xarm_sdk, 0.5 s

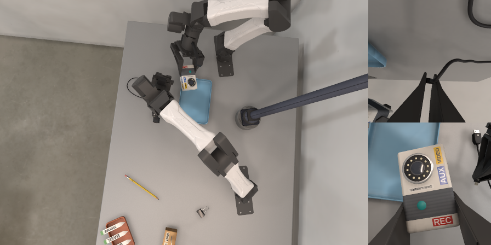R 240 -204 949, 25 49 -83, 93 10 34, 60. L 355 -164 902, -17 -68 -71, 93 -35 12, 10. Camera 306 118 1845, -3 -13 -99, -99 11 2
right.set_servo_cartesian([240.4, -203.6, 948.6, 157.6, -25.9, 106.2])
right.set_gripper_position(676)
left.set_servo_cartesian([354.7, -163.5, 901.9, 170.7, 43.9, 62.7])
left.set_gripper_position(113)

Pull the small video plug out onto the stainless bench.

right.set_servo_cartesian([205.0, -170.3, 938.0, 172.1, -33.4, 90.1])
right.set_gripper_position(561)
left.set_servo_cartesian([343.5, -156.8, 863.0, 179.6, 46.2, 69.8])
left.set_gripper_position(0)
